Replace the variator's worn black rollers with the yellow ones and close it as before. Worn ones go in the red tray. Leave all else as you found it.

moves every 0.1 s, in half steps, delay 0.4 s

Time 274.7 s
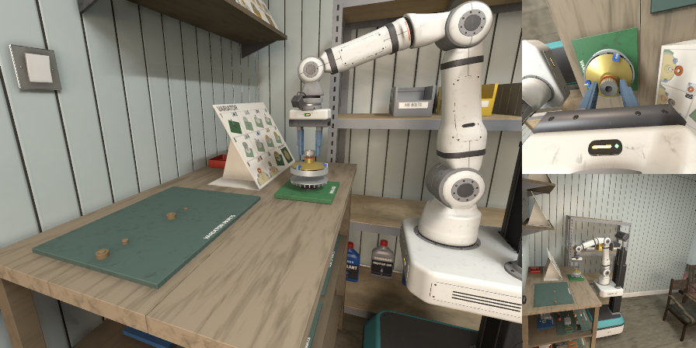C515 R536541449500600500406500534039e625461435

R500500500499380502500
R500500500499380502500
R500500500500380500500
R499500502500380500500
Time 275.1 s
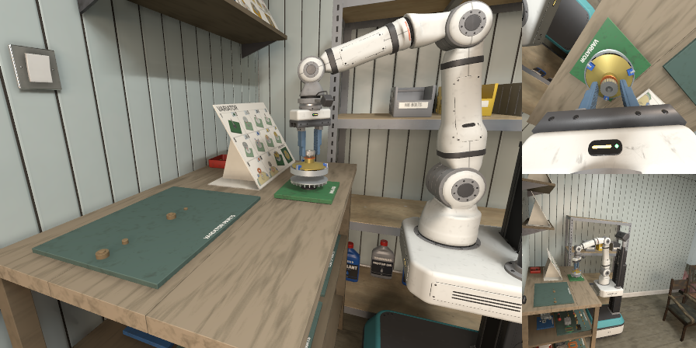C515 R537541449500600500414500448039e625461435

R500498500500380500500
R500498500500380500500
R500500500500380500500
R500500500500382500500
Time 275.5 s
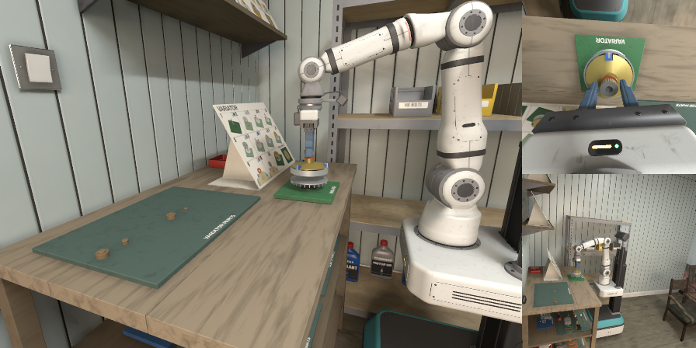C515 R536541449500600500487500401039e625461435

R500500500500382500500
R500500500498380499500
R500500500498380499500
R500500500499380502500
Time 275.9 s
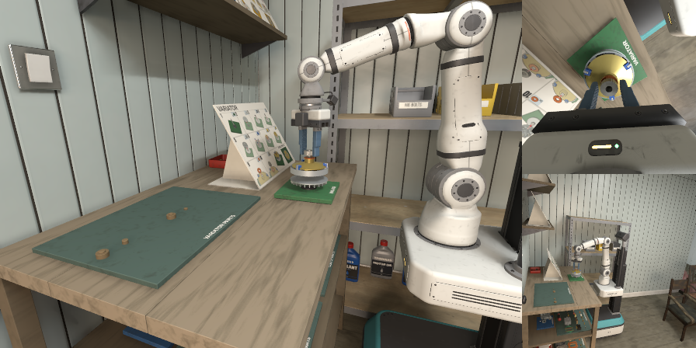C515 R536541449500600500570500428039e625461435

R501500498499380502500
R500498500500380500500
R500498500500380500500
R500500500500388500482
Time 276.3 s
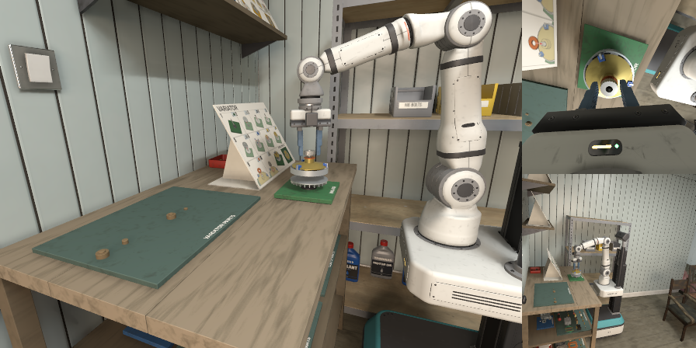C515 R536541449500600500600500509039e625461436

R502500501500430500500
hold
R500500500
hold
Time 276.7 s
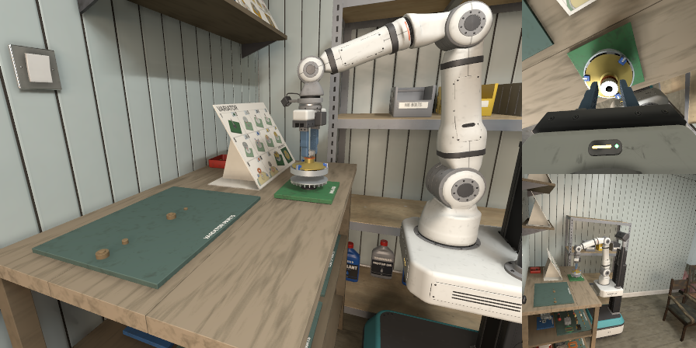C515 R536541449500600500555500583039e625461435

hold
R500500500500508500500
R500500500500550500500
R500500500500594500500
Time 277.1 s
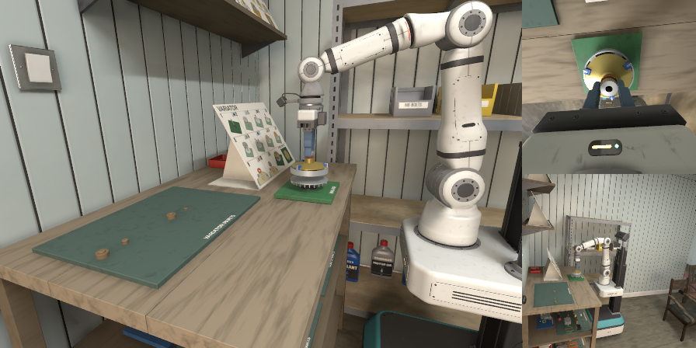C515 R536541449500600500537500593031e625461435

R500500500500614500500
R500500500500620500500
R500500500500620500500
R500500500500620500500
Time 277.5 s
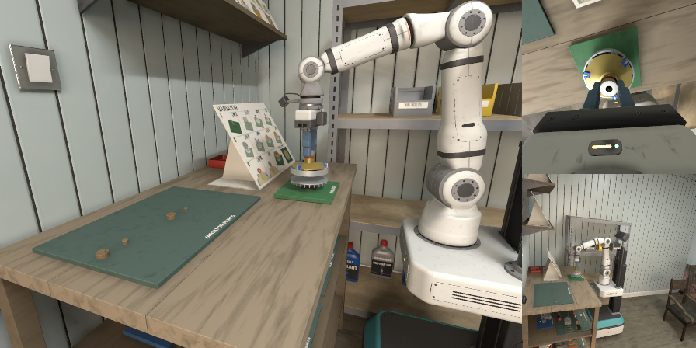C515 R536541449500600500559500580030e625461435

R500500500503620499500
R500500500501620498500
R500500500500620500500
R500500500500620500500
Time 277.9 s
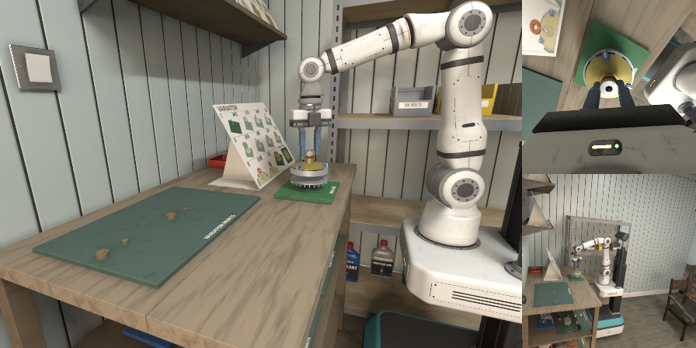C515 R536541449500600500600500505030e625461435

R502500501501620498500
R502500501501620498500
R502500501501620498500
R502500501501620498500
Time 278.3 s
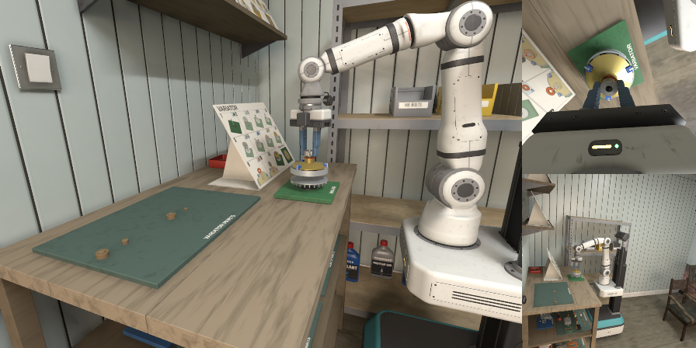C515 R536541449500600500566500425030e625461435

R502500501501620498500
R500500500501620498500
R500500500501620498500
R500500500503620499500
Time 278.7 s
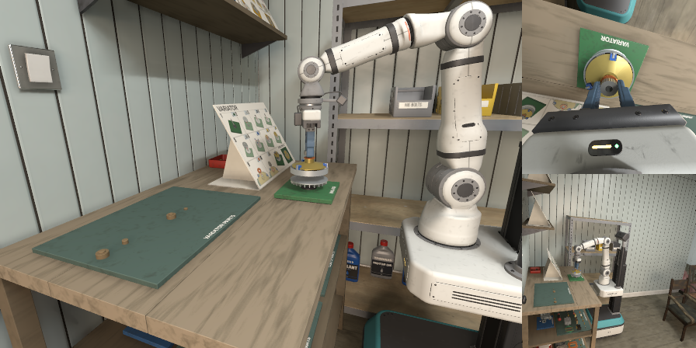C515 R536541449500600500482500402030e625461435

R500500500503620499500
R500500500500620500500
R500500500500620500500
R500500500501620498500
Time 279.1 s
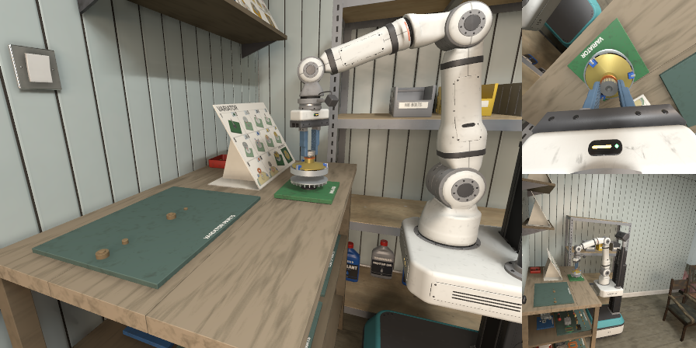C515 R536541449500600500412500453030e625461436

R500500500501620498500
R500500500501620498500
R500500500501620498500
R500500500501612498500
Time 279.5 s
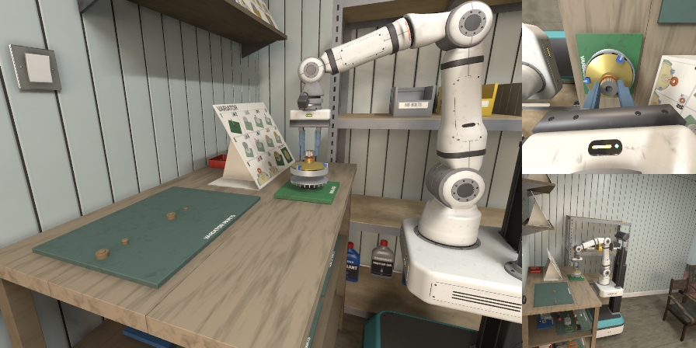C515 R536541449500600500408500539030e625461435

R500500500500570500500
R500500500500526500500
hold
hold
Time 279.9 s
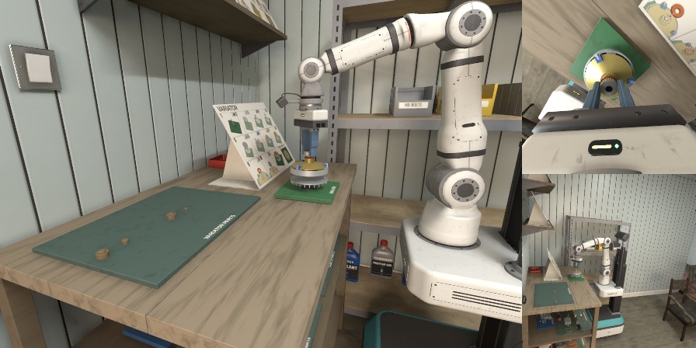C515 R536541449500600500473500596030e625461435

R500500500500498500510
R500500500500500500509
R500500500500500500500
hold
R500500500500492500500
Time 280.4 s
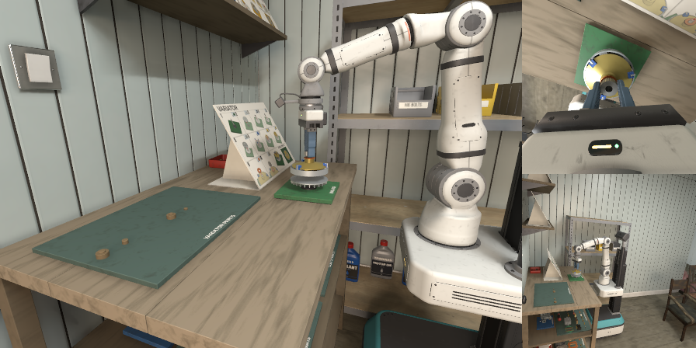C515 R536541449500600500493500600030e625461435

R500500500500450500500
R500500500500406500500
R500500500500384500500
R500500500500380500500
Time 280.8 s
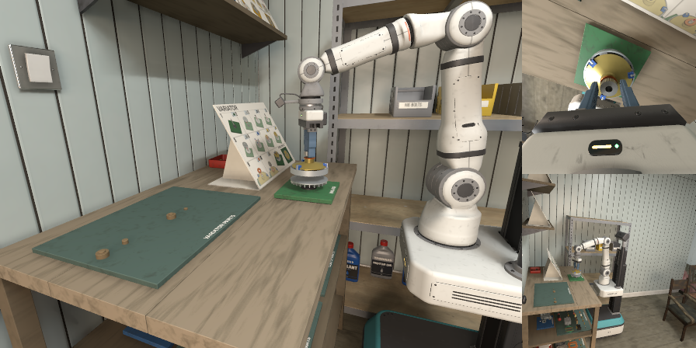C515 R536541449500600500492500600039e625461435

R500500500498380499500
R500498500498380499500
R500498500499380502500
R500500500499380502500
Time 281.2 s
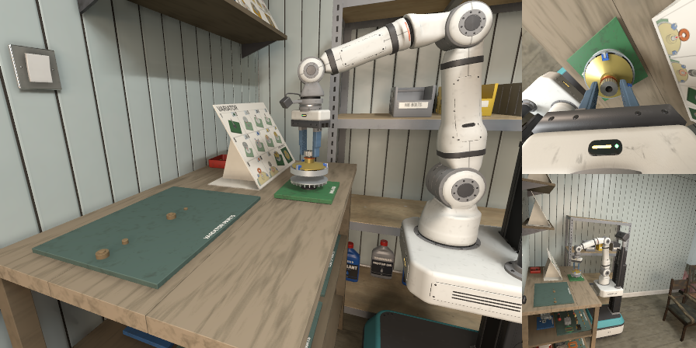C515 R536541449500600500431500572039e625461435

R502500501500380500500
R500500500500380500500
R500500500500380500500
R500500500500382500500
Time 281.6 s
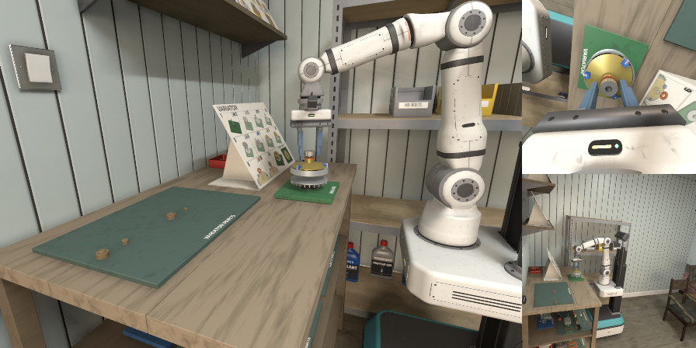C515 R536541449500600500400500490039e625461435

R500500500498382499500
R500498500498380499500
R500500500500380500500
R500500500500380500500
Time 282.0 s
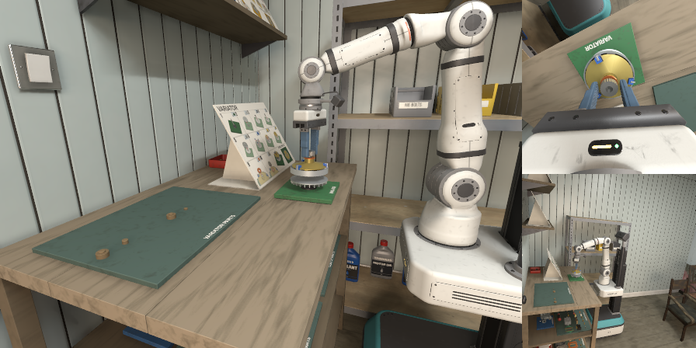C515 R536541449500600500445500416039e625461435

R500500500500380500500
R500500500499380502500
R500500500499380502500
R500498500500380500500
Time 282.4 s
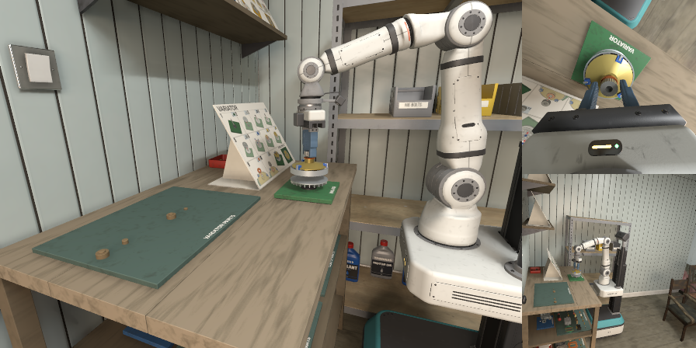C515 R536541449500600500531500405039e625461435

R500500500500380500500
R500500500500380500500
R502500501500380500500
R500500500500380500500
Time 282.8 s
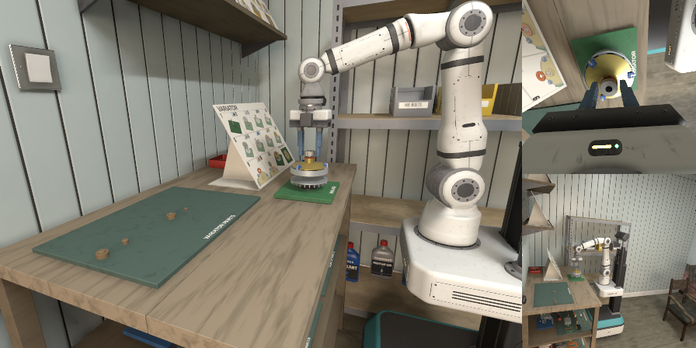C515 R536541449500600500594500465039e625461435

R500500500498380499500
R500498500498388499482
R500500500499430502500
hold
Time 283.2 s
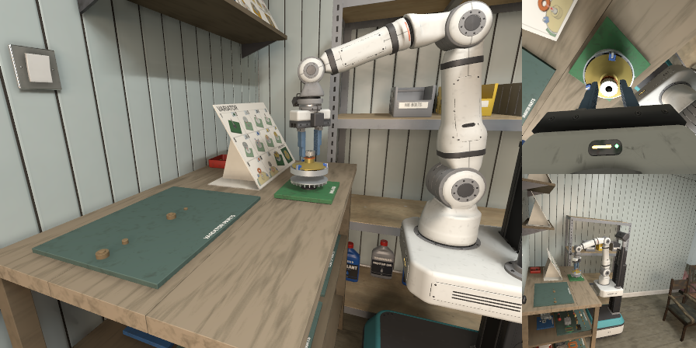C515 R537541449500600500586500552039e625461435

hold
R500500500500508500500
R500500500500550500500
R500500500500596500500
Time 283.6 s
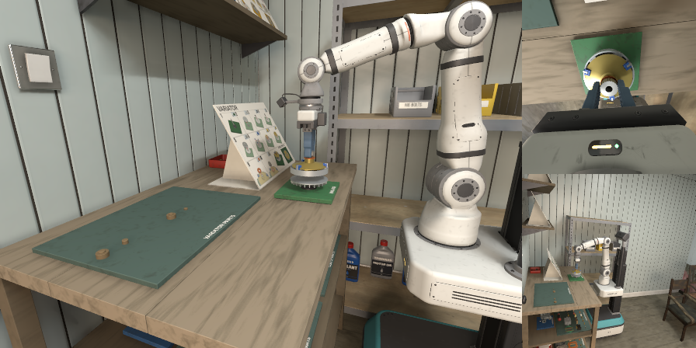C515 R536541449500600500537500593031e625461435

R500500500501616498500
R500500500501618498500
R500500500500620500500
R500500500500620500500
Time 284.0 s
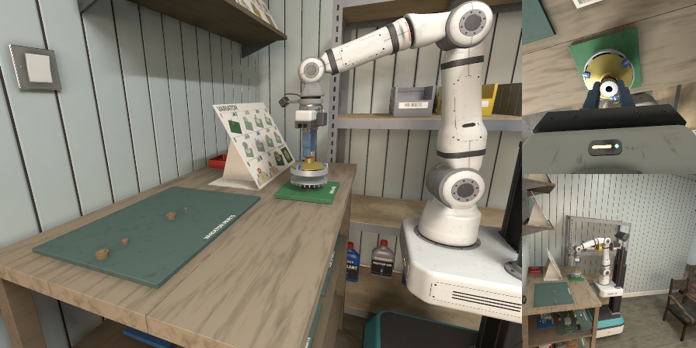C515 R536541449500600500559500581031e625461435

R500500500501620498500
R500500500501620498500
R500500500501620498500
R500500500501620498500
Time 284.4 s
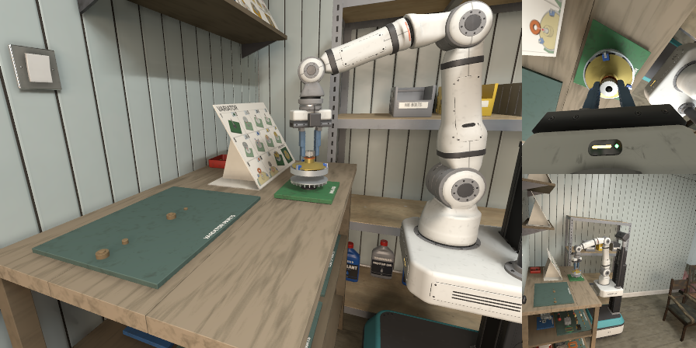C515 R536541449500600500600500505031e625461435

R500500500501620498500
R500500500500620500500
R500500500500620500500
R500500500500620500500
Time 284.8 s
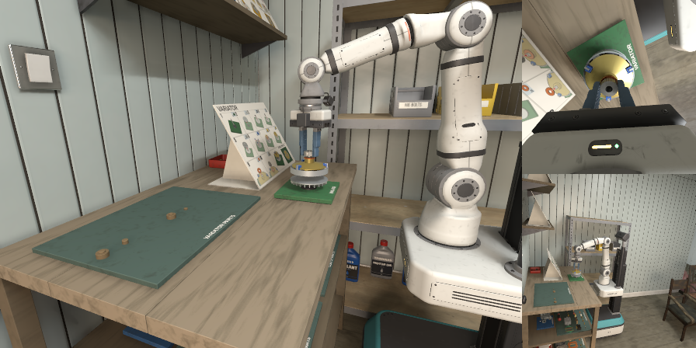C515 R536541449500600500566500425031e625461435

R500500500500620500500
R500500500501620498500
R500500500501620498500
R500500500501620498500
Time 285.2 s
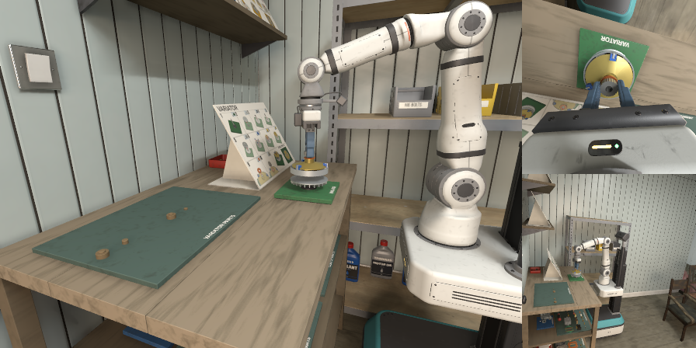C515 R536541449500600500482500402031e625461435

R500500500503620499500
R500500500503620499500
R500500500501620498500
R500500500500620500500
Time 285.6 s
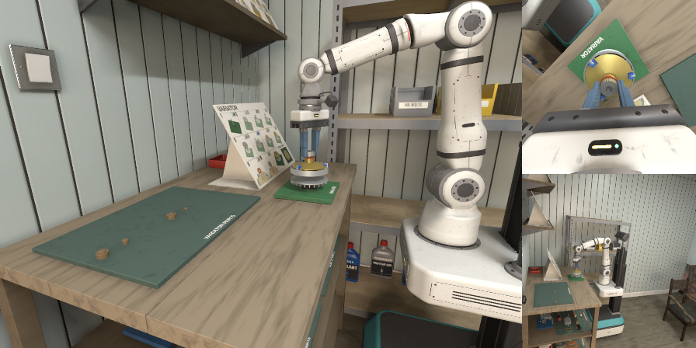C515 R536541449500600500412500452031e625461436

R500500500500620500500
R500500500501620498500
R500500500501620498500
R500500500500612500500
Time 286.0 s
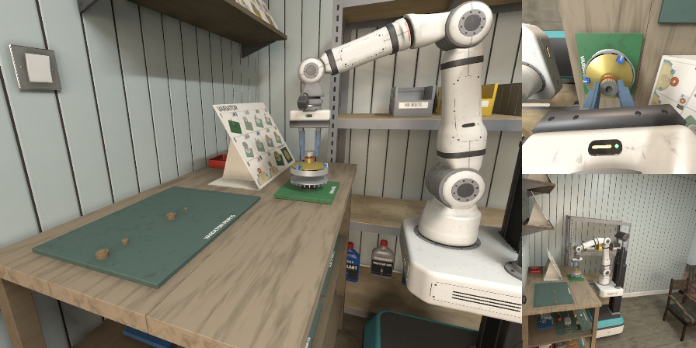C515 R536541449500600500408500539031e625461435

R500500500500570500500
R500500500500526500500
hold
hold
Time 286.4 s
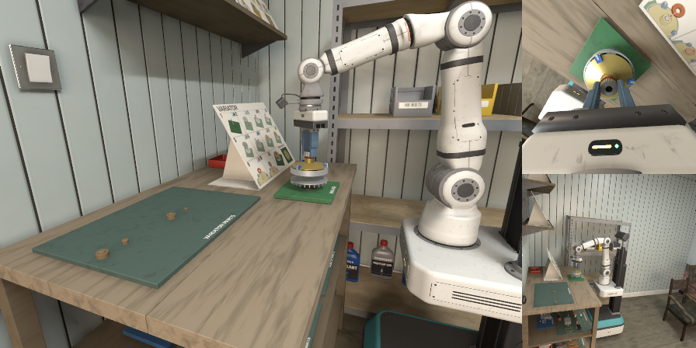C515 R536541449500600500473500596031e625461435

R500500500500500500510
R500500500500500500508
hold
hold
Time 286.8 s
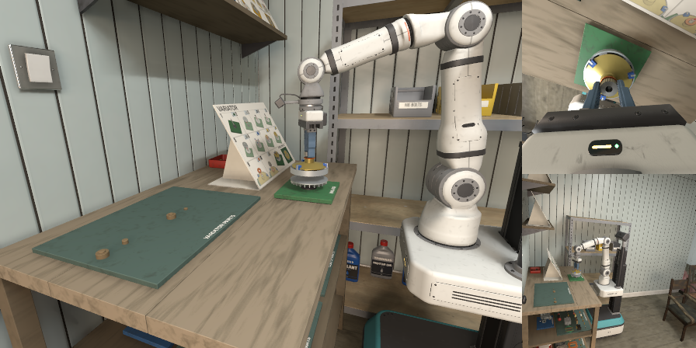C515 R536541449500600500493500600031e625461436

R500500500500490500500
R500500500500450500500
R500500500500406500500
R500498500500384500500
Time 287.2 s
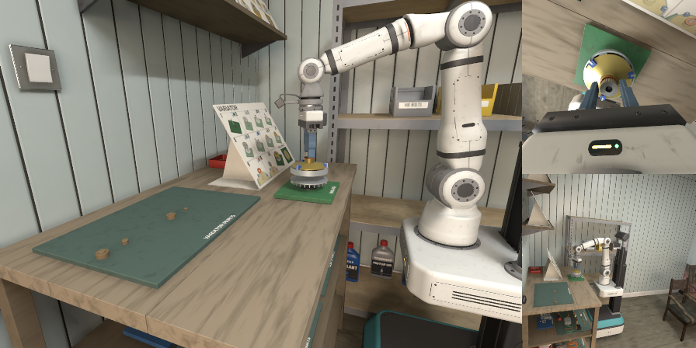C515 R536541449500600500493500600039e625461436

R500498500498380499500
R500500500498380499500
R500500500499380502500
R502500501499380502500
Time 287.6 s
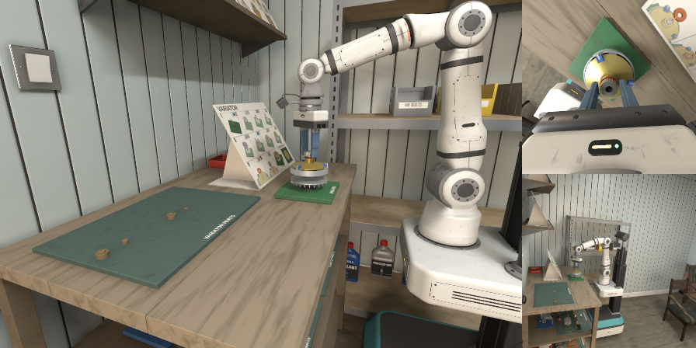C515 R536542449500600500448500586039e625461435

R502500501500380500500
R500500500500380500500
R500500500498380499500
R500498500498382499500
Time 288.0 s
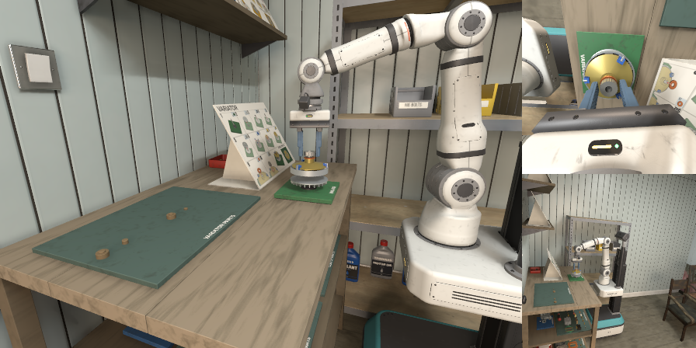C515 R536541449500600500401500513039e625461435

R498500499500382500500
R500500500500380500500
R502500501500380500500
R500500500500380500500
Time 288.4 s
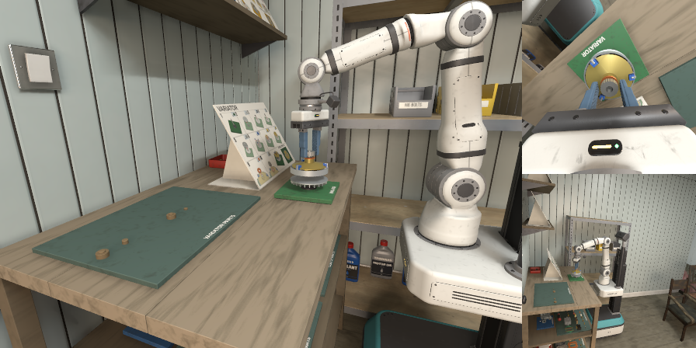C515 R537541449500600500428500431039e625461435

R500500500500380500500
R500500500498380499500
R500500500498380499500
R500498500499380502500
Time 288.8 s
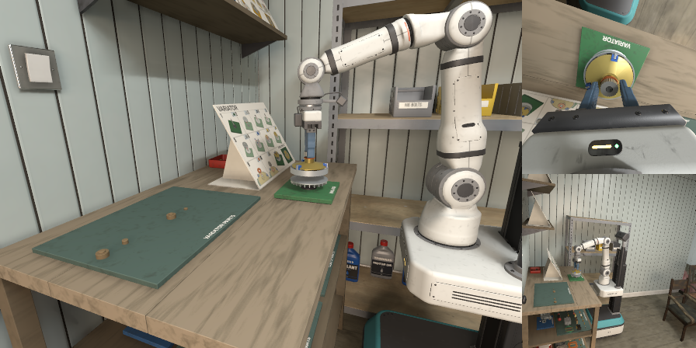C515 R537541449500600500509500400039e625461435

R500498500499380502500
R500500500500380500500
R500500500500380500500
R500500500500380500500
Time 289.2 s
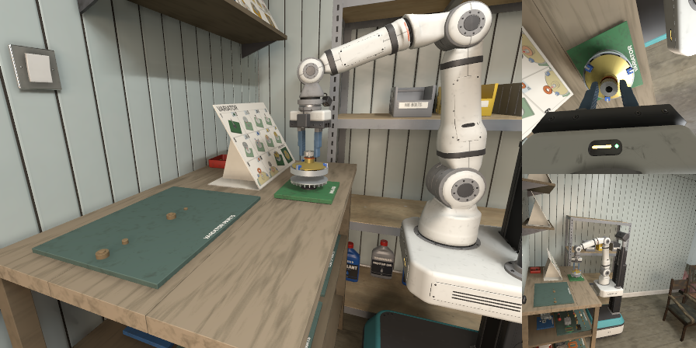C515 R536542449500600500584500445039e625461436

R500500500498380499500
R500500500498380499500
R500500500499390502483
R502500501499430502500
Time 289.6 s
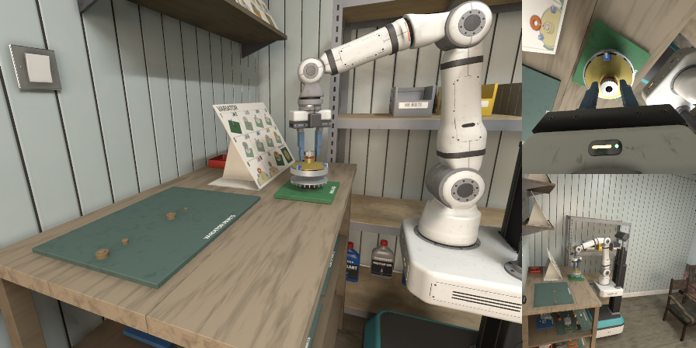C515 R536541449500600500595500531039e625461435

R500500500
hold
R500498500500500500500
hold
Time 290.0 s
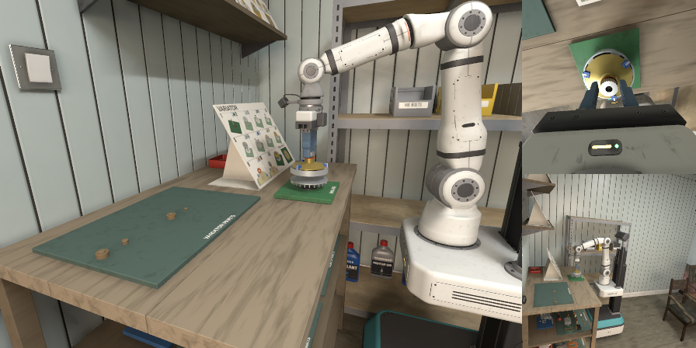C515 R537542449500600500541500591039e625461435

R500498500500508500500
R500498500500550500500
R500498500500596500500
R500498500501616498500
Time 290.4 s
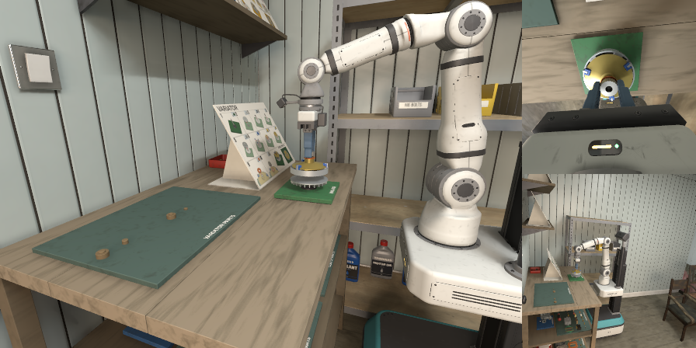C515 R536542449500600500537500593030e625461435

R500498500501618498500
R500498500503620499500
R500498500503620499500
R500500500501620498500
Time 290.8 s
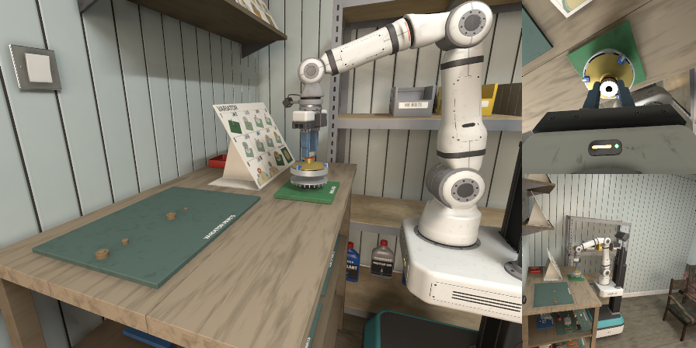C515 R536542449500600500575500566030e625461435

R500500500500620500500
R502500501501620498500
R502500501501620498500
R502500501501620498500
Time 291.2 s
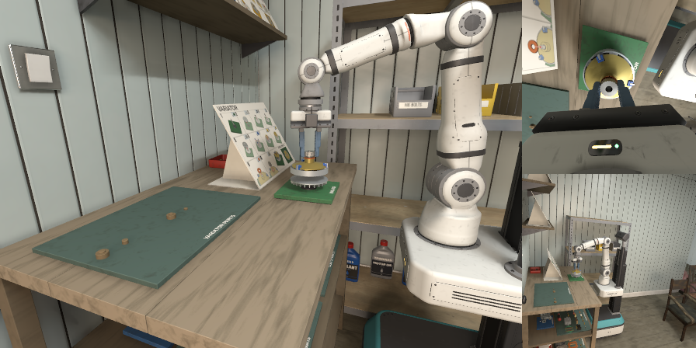C515 R536542449500600500598500482030e625461435

R502500501500620500500
R502500501500620500500
R502500501501620498500
R502500501501620498500
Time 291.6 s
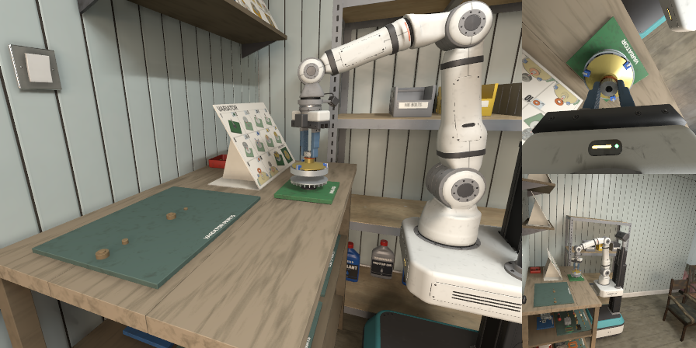C515 R536542449500600500557500418030e625461435

R502500501501620498500
R502500501501620498500
R500500500501620498500
R500500500501620498500
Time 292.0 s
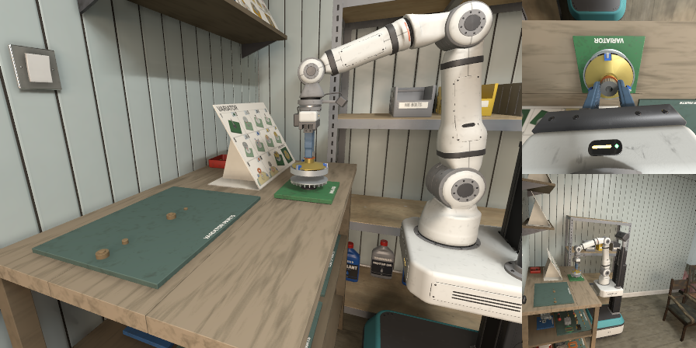C515 R536542449500600500461500408030e625461435

R500500500501620498500
R500500500501620498500
R500500500501620498500
R500500500501620498500
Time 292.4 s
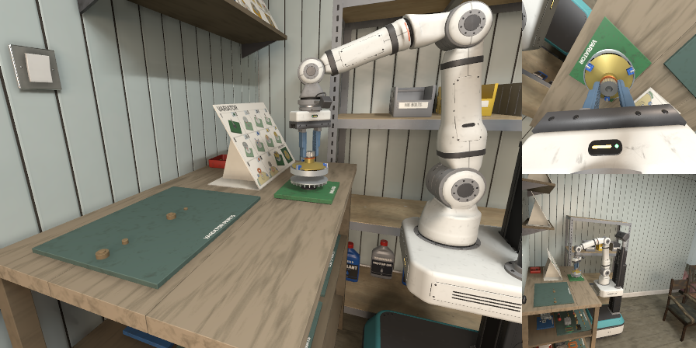C515 R536542449500600500404500473030e625461436

R500500500501620498500
R500500500501620498500
R500500500500612500500
R500500500500570500500
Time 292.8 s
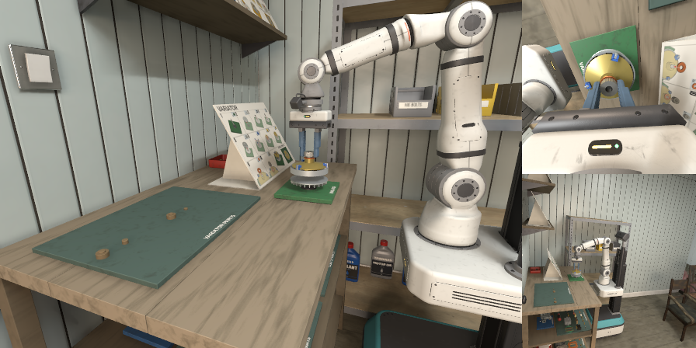C515 R536542449500600500419500559030e625461436

R500500500500526500500
hold
hold
R500498500500500500510
